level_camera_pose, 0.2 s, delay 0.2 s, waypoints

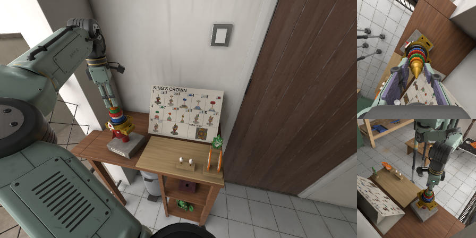R -290 273 481, 0 100 0, -32 0 95, 36. Camera 568, 0 61 79, 100 0 0
R428568370500600500468500595036

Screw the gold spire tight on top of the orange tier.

R427568370500600500412500547036
